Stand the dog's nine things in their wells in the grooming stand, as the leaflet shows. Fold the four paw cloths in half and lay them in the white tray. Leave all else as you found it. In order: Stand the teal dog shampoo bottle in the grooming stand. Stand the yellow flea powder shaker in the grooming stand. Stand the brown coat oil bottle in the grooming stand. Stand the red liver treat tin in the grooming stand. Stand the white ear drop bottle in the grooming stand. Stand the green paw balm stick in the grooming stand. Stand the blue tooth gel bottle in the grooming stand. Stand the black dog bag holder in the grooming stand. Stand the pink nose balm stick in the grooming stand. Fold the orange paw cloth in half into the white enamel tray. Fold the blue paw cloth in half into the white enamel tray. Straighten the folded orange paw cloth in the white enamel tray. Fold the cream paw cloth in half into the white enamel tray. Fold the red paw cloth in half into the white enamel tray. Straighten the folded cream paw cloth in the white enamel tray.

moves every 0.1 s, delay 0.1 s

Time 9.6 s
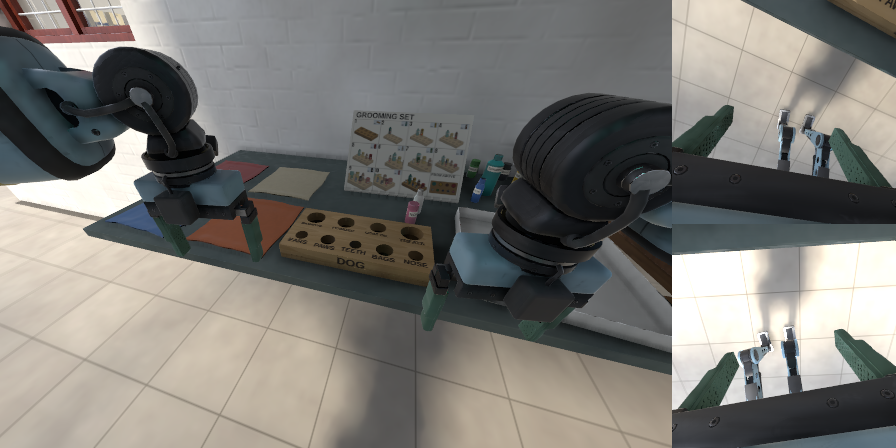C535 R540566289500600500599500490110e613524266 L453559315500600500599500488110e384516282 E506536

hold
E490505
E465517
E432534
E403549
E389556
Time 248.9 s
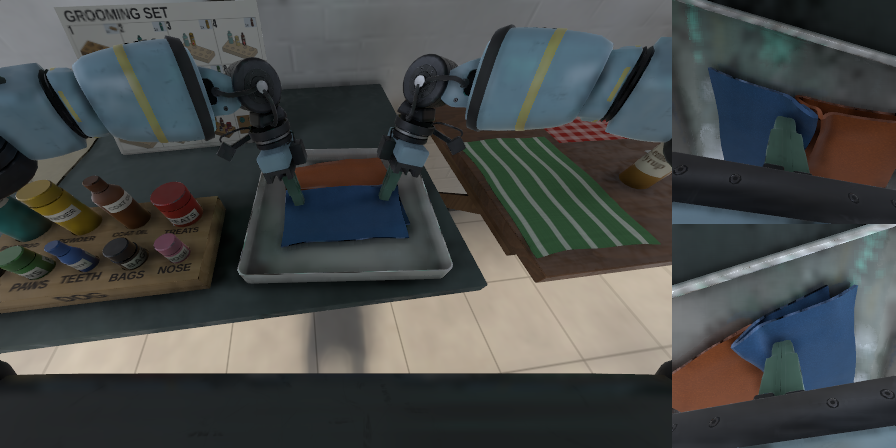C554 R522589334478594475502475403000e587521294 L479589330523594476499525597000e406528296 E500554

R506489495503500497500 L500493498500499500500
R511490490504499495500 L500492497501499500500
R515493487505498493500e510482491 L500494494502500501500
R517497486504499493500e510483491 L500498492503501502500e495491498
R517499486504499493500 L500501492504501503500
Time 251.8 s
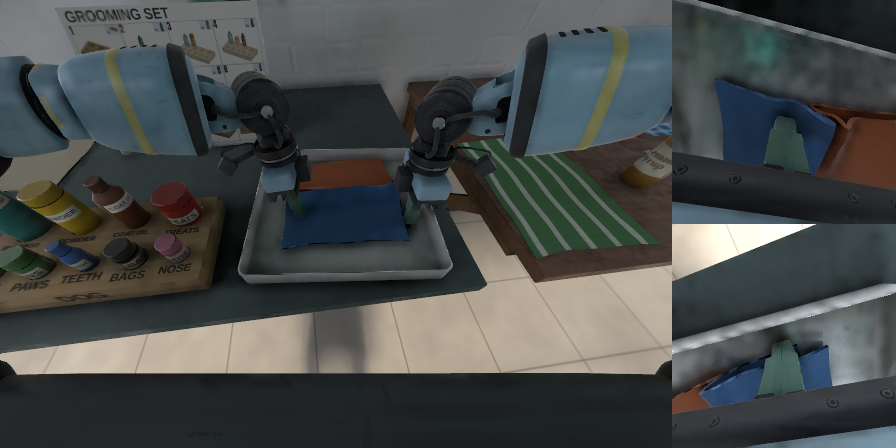C554 R534593320500599488501488401000e596512288 L480592323515598485499515599000e404524294 E500554

R500501487499502500500 L500502490
R500502488 L500502489499502500500
R501502488500501500500 L500503489
R501502487500502500500e508504497 L500503489500502500500
R501501486e508508498 L500502490
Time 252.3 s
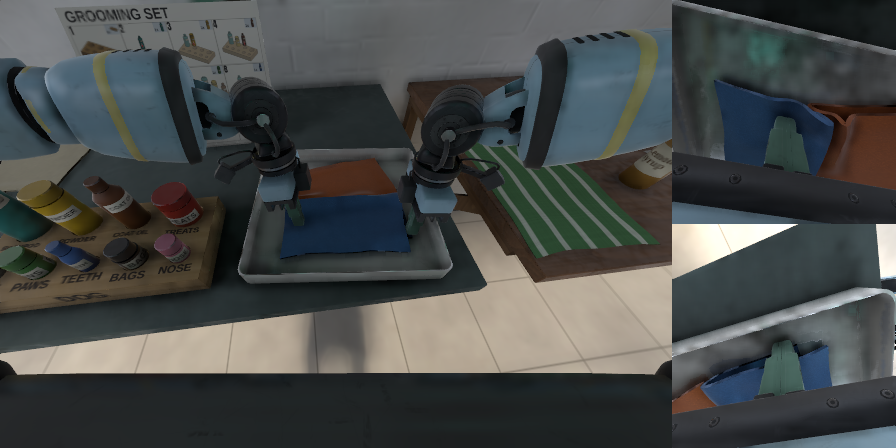C554 R534593313500599489498489401000e599511286 L480592318515598485502515599000e402524294 E500554

R500502487499501500500e506504498 L501502490499501500500
R500502488499501500500 L500502490499501500500
R500501488500502500500 L500502490499502500500
R500501489 L500502491e499498499
R500502491 L500503493e499497499
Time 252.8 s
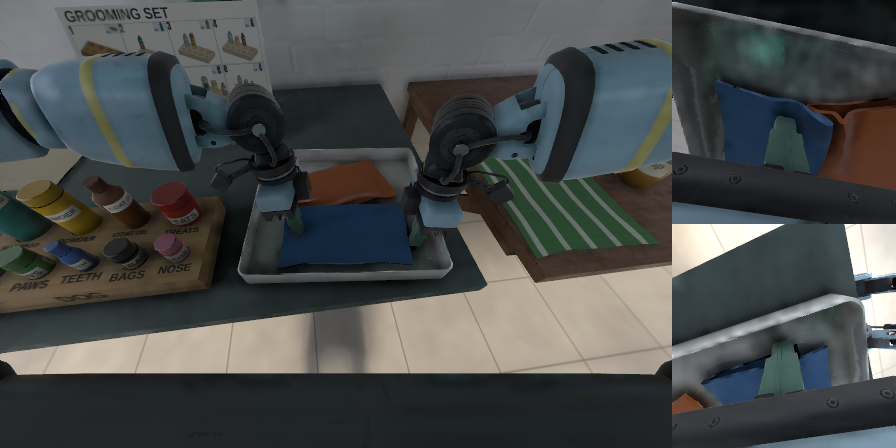C554 R534593306499599489495489401000e602512285 L480591313515598484505515599000e401523293 E500554

R500501494 L500502495
hold
R501502499
hold
hold
R500501498
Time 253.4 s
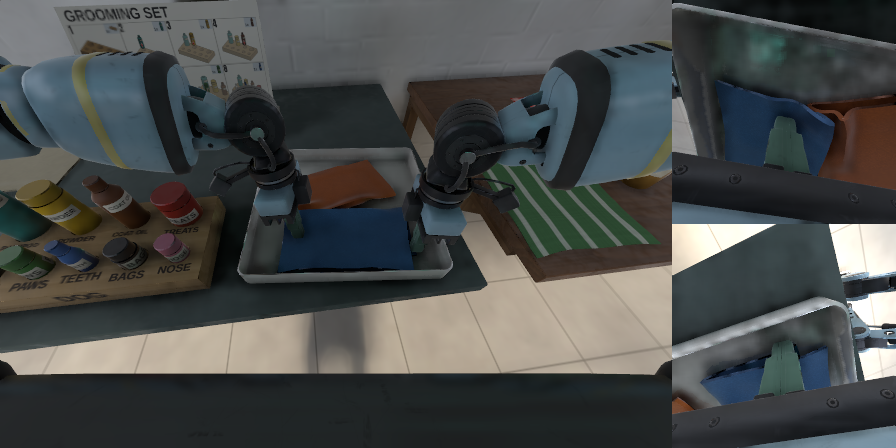C554 R534593304499599489495488401000e602511284 L480591311515598484505515599000e401522293 E500554

R500501496
R500501494
R501501493
R500502492
R500502492
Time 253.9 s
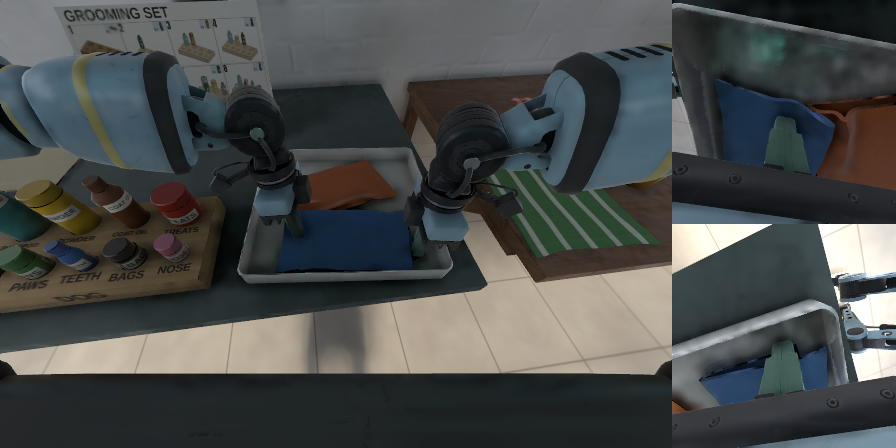C554 R534593301499599489495489401000e603511284 L480591311515598484505515599000e401522293 E500554

R500501492
R500501492499501500500
R500501492
R500501493
R500501495
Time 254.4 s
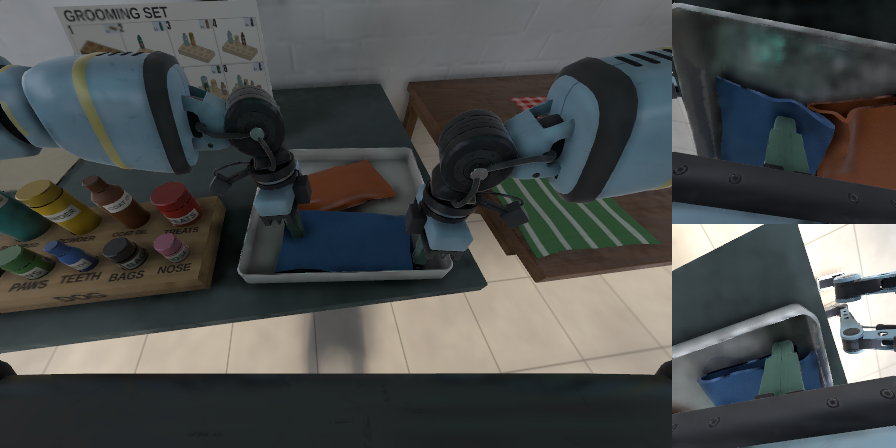C554 R534593297499599488495488401000e604511283 L480591311515598484505515599000e401522293 E500554

R500502496
hold
R500501498
hold
hold
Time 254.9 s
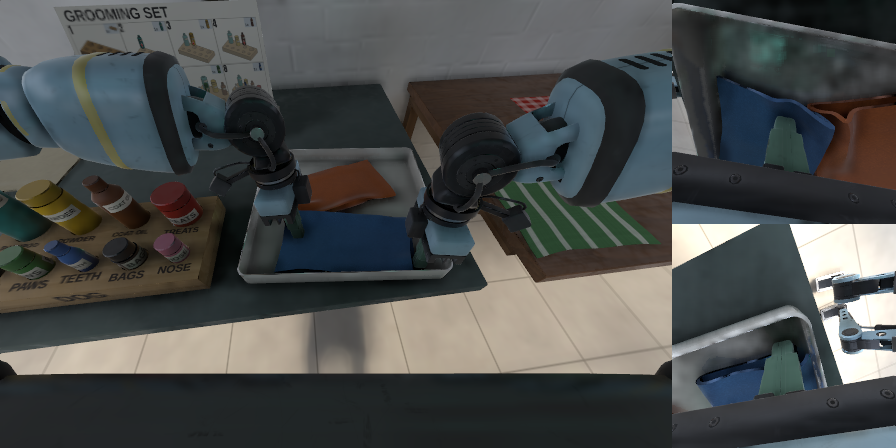C554 R534593296499599488495488401000e604511283 L480591311515598484505515599000e401522293 E500554

R500502502
R500502505
R500501508
R501501510e495498502
R501502511e496498502
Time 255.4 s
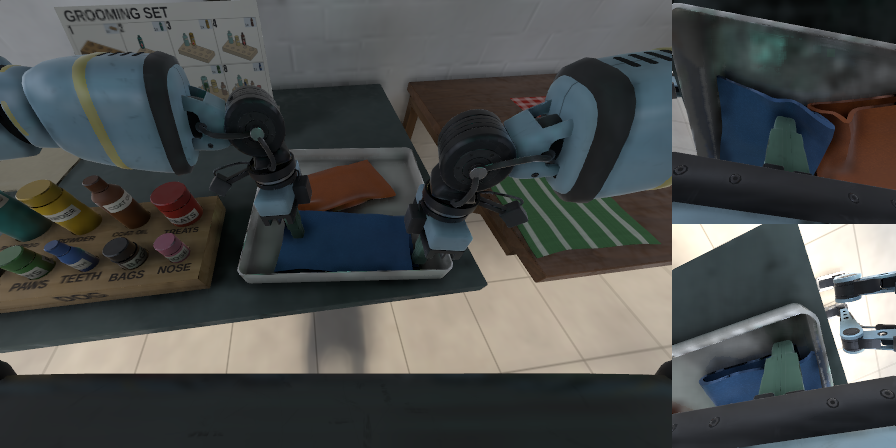C554 R534593299499599488495488401000e603511283 L480591311515598484505515599000e401522293 E500554

R500501512
R500501512
R501502512
R501502511
R500501509
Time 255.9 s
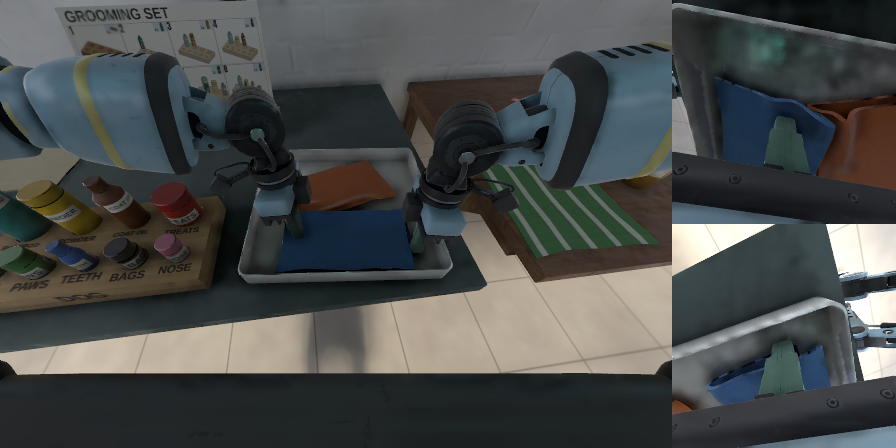C554 R534593305499599488495488401000e602512285 L480592311515598484505515599000e401522293 E500554

R500501507
R500502505
hold
hold
hold
R501501498 L499495499500500501500
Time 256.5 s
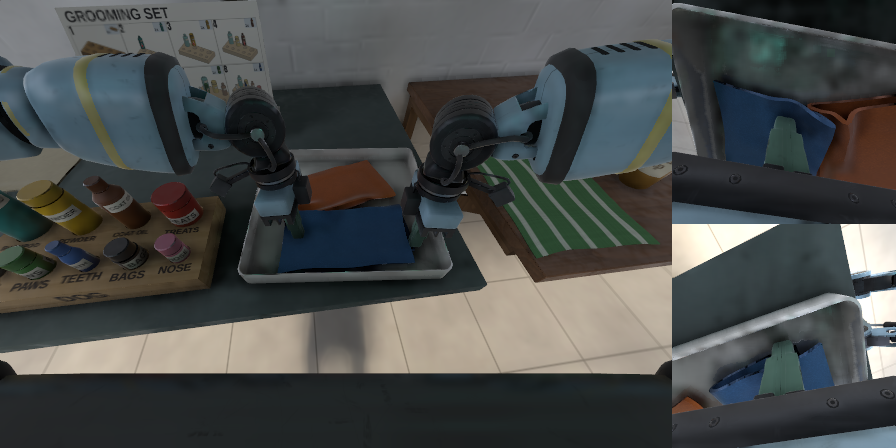C554 R534593307499599488495488401000e602512285 L480592311515598484505515599000e401522293 E500554

R500501496 L499487501501499501500
R500502494 L499480508503497501500
R500502494 L497476516505495502500
R501501495 L497481525506495503500
R501501496 L497489533506495503500
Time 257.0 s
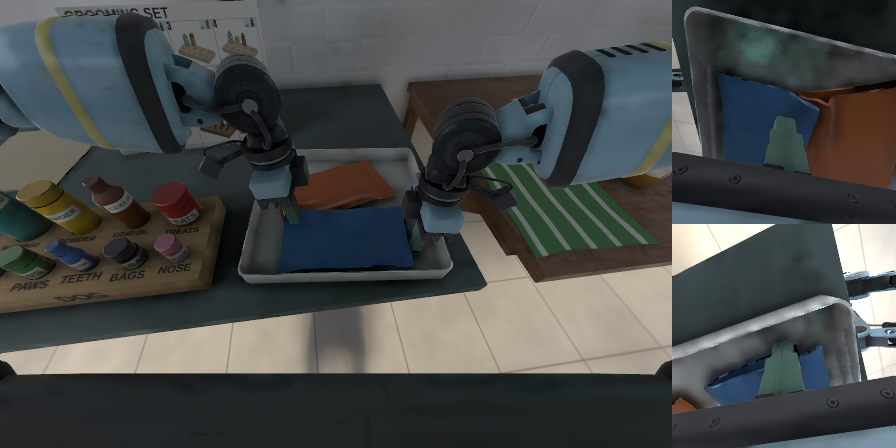C554 R534593305499599488495488401000e602512284 L479582318512599492498509600000e402517292 E500554

R500502497 L496497535505494504500
L496501536504494504500
L496504536503495503500e517499506
L496507534503495503500e516502506
L497512527502496503500
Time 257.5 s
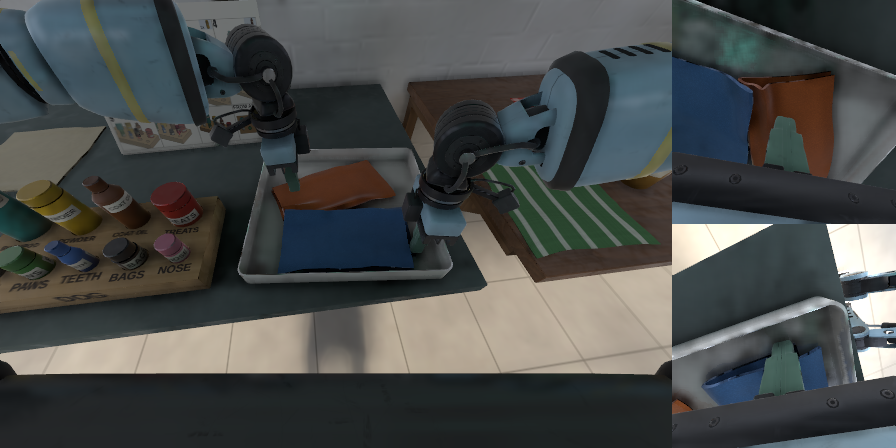C554 R534593304499599488495488401000e602512284 L477582337506600499488501599000e409517295 E500554

L498517519501496502500
L499517511501497502500
L499514504
L500508501
hold
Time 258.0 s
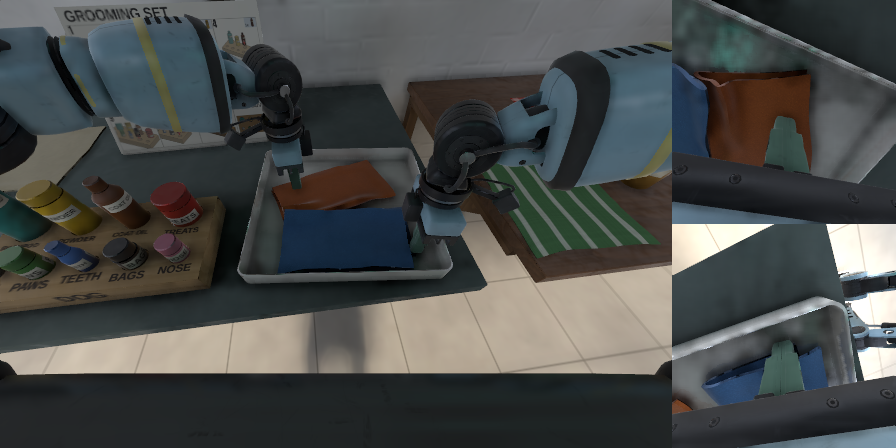C554 R534593304499599488495488401000e602512284 L477590342503600500484500599000e413521297 E500554

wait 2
L501502500
L501504500500499499500
L500505500
L500504500
L500503500
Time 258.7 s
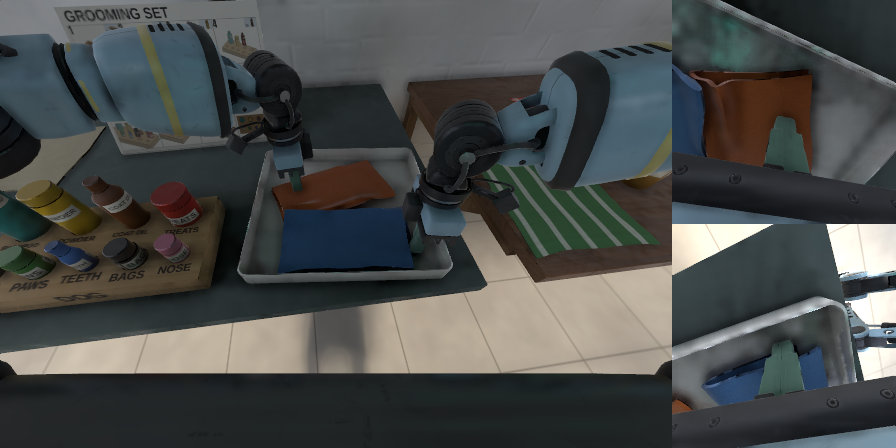C554 R534593304499599488495488401000e603512284 L477591342504600501483500598000e413522297 E500554

L500503500
hold
L500502500
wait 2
L500502503500502500500
L500502506500504501500
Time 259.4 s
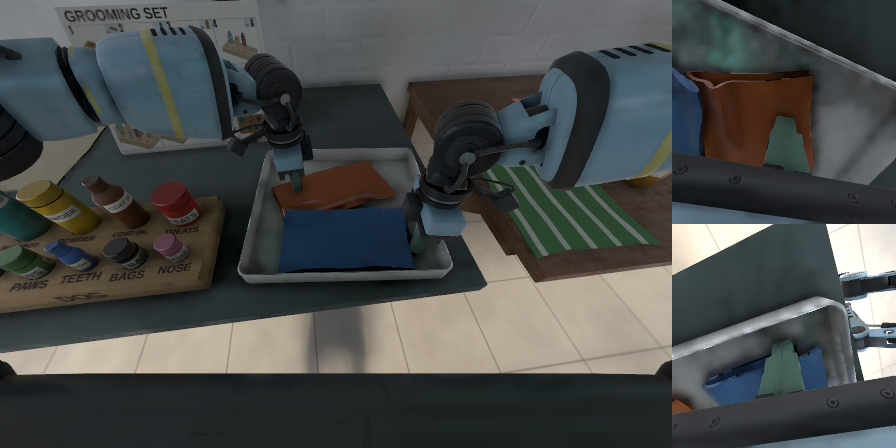C554 R534593304499599488495488401000e602512284 L477592343504600501484500599000e413523297 E500554

L501502509499505501500
L502502511499506500500
L503502513500508500500
L502502513500508500500
L503502512500507500500
